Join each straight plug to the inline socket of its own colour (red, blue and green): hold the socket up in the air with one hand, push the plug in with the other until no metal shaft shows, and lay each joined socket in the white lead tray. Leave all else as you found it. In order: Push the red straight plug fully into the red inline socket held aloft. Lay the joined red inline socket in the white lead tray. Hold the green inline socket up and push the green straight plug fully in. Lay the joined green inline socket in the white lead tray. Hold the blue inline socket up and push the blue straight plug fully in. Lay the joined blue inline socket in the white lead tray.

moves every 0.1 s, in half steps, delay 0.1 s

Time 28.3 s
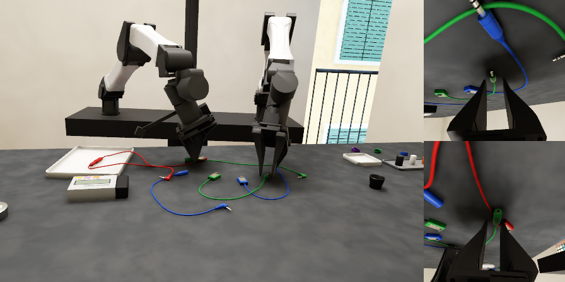C517 R496570444547588504479507598020 L536572423478579444592499462026

R497522503 L497522505
R497520503
R499520506504500501480 L498524508504500501475
hold
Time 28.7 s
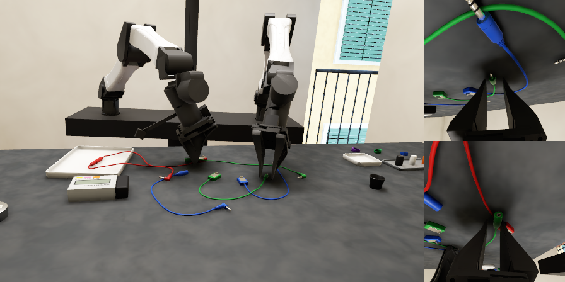C517 R495570444547588504479507598019 L536573422478579443592499462026

hold
hold
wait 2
L501508506
L501492506
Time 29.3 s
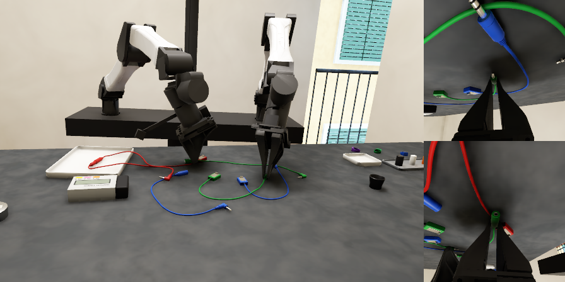C517 R495571444547588504479507598010 L535573422477579443592499462008

L496464507501504496500
L492436508495510495500
L483416512487522493500
R499516504 L471412520478536490500
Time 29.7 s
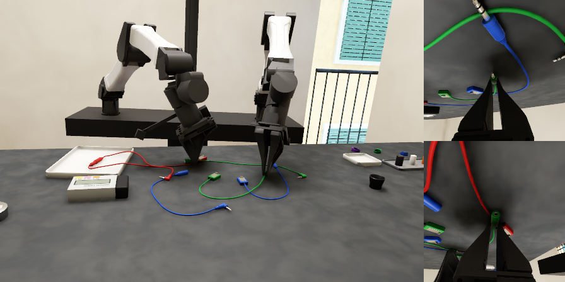C517 R495571444547588504479507598010 L535570425477581445591499459008

R499504504 L459434539472548487500
R501488502 L453464557469558484500
R503466505504502499500 L453484567467560482500
R504448509507504496500 L456490572465560481500
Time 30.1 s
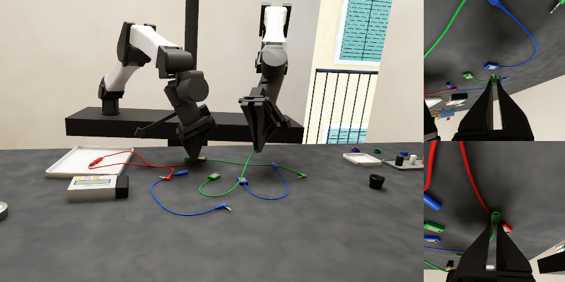C517 R495569444546588505479506598010 L529558431467573441575482436008

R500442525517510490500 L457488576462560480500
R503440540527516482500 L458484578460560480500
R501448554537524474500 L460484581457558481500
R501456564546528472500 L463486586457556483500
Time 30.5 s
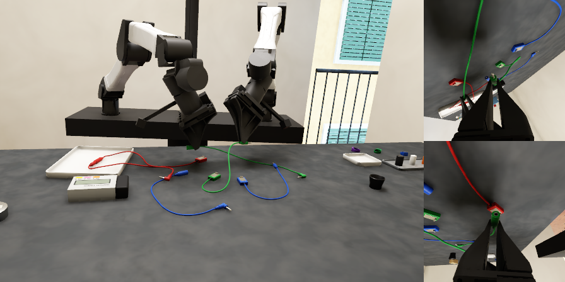C517 R496561449551585511485496599010 L521557446452565441540456420008

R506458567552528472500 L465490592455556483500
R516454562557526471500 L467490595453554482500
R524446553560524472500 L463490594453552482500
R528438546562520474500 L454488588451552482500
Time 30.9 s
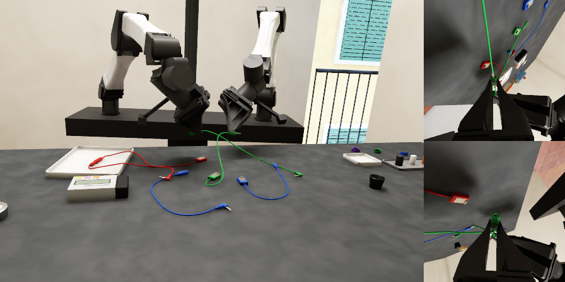C517 R497555461569567527499463593010 L514555463438555443503430429008

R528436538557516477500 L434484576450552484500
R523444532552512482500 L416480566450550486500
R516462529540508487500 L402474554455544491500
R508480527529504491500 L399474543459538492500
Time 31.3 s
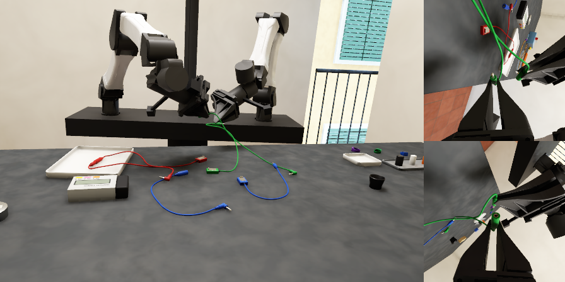C517 R503544469581543540502431572010 L502552477426545451474412460008

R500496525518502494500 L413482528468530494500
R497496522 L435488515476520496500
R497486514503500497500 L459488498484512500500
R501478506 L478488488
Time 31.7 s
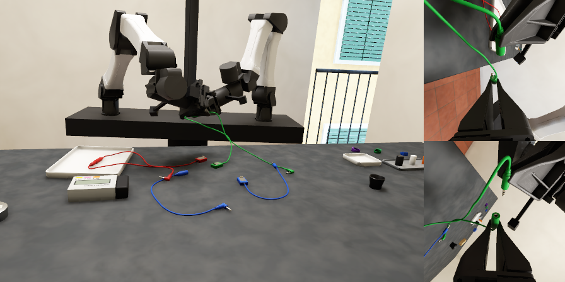C517 R504545474583535543501421561010 L486549484418539458464408485008

hold
L491490494
hold
L493492496
hold
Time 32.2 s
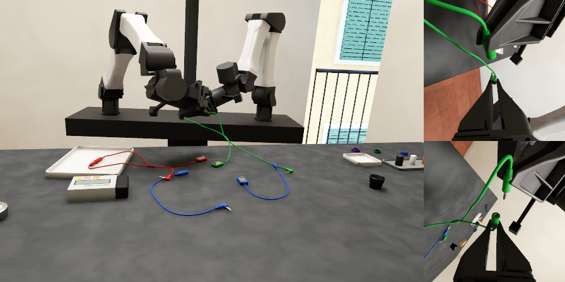C517 R503545474583535543502421561010 L483549483417538459464408489008

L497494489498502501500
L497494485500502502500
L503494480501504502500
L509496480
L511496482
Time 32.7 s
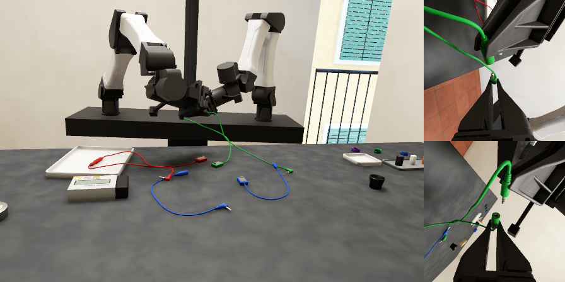C517 R503545474583535543501421561010 L484548481416537460464407489008

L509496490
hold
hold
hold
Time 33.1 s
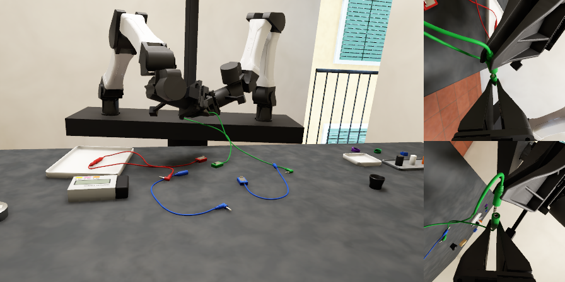C517 R503545474583535543501421561010 L486549479416538460464407488008

L497494497496494499500
L497498497494488499500
L496500499494484499500
L497506505497484497500
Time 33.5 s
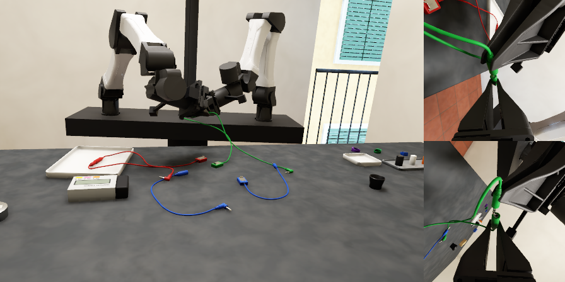C517 R503545474583535543501421561010 L486548478418538456464408488008

hold
L501510504500496498500
hold
hold
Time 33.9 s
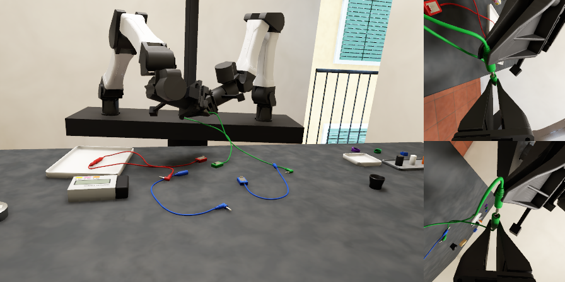C517 R503545474583535543501421561010 L485548479422537450464408488008

hold
R502486500497498495500 L502500499498496500500
R500492498495498495500 L506496493497496497500
R500494498493498494500 L508498494497496497500
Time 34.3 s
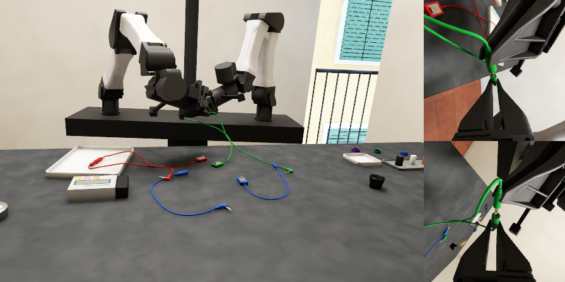C517 R503545474583535543501421562010 L486548478423537448463408488008

L505498495497496497500
R500492502497498497500
hold
L500494498
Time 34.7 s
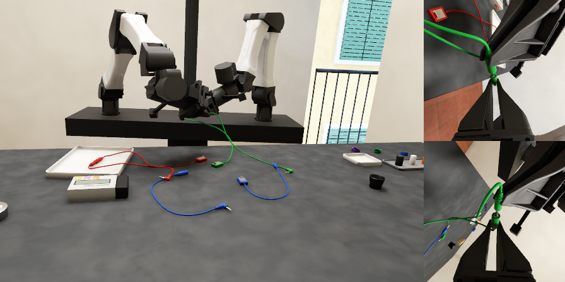C517 R503546474583535543500423563010 L486549478425538447462408488008

hold
R500492500 L500494498
R497498503502500500500 L509492490498496501500
R492506506505500505500 L516488483496492501500
R487510509506502508500 L525484475494486501500
R485516513510502511500 L535480465492480500500
R479522518513502514500 L548474456490474500500
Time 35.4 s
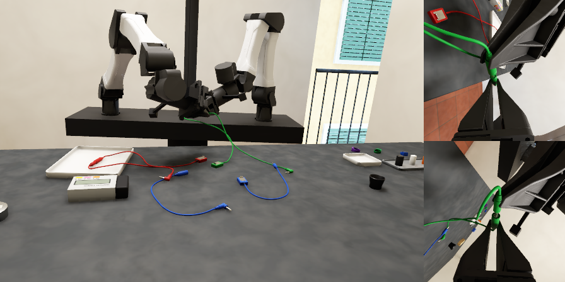C517 R503546474583535543500422563010 L487549477425538446462408487008

R474524521517502516500 L558468448485470501500
R474526521516504518500 L558468446485468501500
hold
hold
